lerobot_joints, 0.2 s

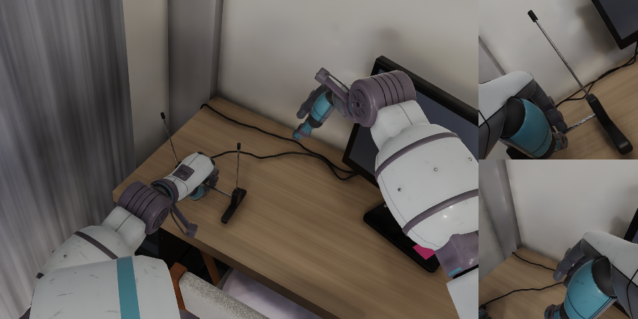R joints 7 68 27 108 67 -61 50, 636 -598 268, 24 41 -88, 84 -54 -2, 42, tips 21 27 154, 30 90 155, 5 89 155. L joints 44 -14 -44 79 -2 -34 8, 692 -412 48, 39 -37 -84, -62 57 -54, 1, tips 22 -46 153, 30 -67 155, 6 -68 154. Torso joints 476. Camera -83 -207 944, 67 -24 -71, -25 -96 9
{"right_j1.pos": 6.8, "right_j2.pos": 67.9, "right_j3.pos": 27.4, "right_j4.pos": 107.9, "right_j5.pos": 66.6, "right_j6.pos": -61.1, "right_j7.pos": 50.3, "right_grip.pos": 35, "right_thumb_x.pos": 21.3, "right_thumb_y.pos": 27.1, "right_thumb_z.pos": 153.8, "right_index_x.pos": 30.0, "right_index_y.pos": 89.7, "right_index_z.pos": 154.7, "right_middle_x.pos": 5.4, "right_middle_y.pos": 89.4, "right_middle_z.pos": 154.7, "left_j1.pos": 44.2, "left_j2.pos": -14.2, "left_j3.pos": -44.5, "left_j4.pos": 79.3, "left_j5.pos": -2.4, "left_j6.pos": -34.5, "left_j7.pos": 7.9, "left_grip.pos": 1, "left_thumb_x.pos": 21.9, "left_thumb_y.pos": -46.1, "left_thumb_z.pos": 153.1, "left_index_x.pos": 29.6, "left_index_y.pos": -67.2, "left_index_z.pos": 154.7, "left_middle_x.pos": 6.4, "left_middle_y.pos": -67.9, "left_middle_z.pos": 153.8, "t1.pos": 475.8}

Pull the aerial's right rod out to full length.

{"right_j1.pos": 6.8, "right_j2.pos": 67.9, "right_j3.pos": 27.4, "right_j4.pos": 107.9, "right_j5.pos": 66.6, "right_j6.pos": -61.1, "right_j7.pos": 50.3, "right_grip.pos": 35, "right_thumb_x.pos": 21.4, "right_thumb_y.pos": 27.2, "right_thumb_z.pos": 153.8, "right_index_x.pos": 30.0, "right_index_y.pos": 89.6, "right_index_z.pos": 154.8, "right_middle_x.pos": 5.4, "right_middle_y.pos": 90.0, "right_middle_z.pos": 154.8, "left_j1.pos": 44.3, "left_j2.pos": -14.2, "left_j3.pos": -44.5, "left_j4.pos": 79.2, "left_j5.pos": -2.3, "left_j6.pos": -34.7, "left_j7.pos": 7.9, "left_grip.pos": 0, "left_thumb_x.pos": 23.2, "left_thumb_y.pos": -59.9, "left_thumb_z.pos": 148.8, "left_index_x.pos": 29.8, "left_index_y.pos": -57.2, "left_index_z.pos": 150.9, "left_middle_x.pos": 6.3, "left_middle_y.pos": -63.9, "left_middle_z.pos": 152.1, "t1.pos": 475.8}
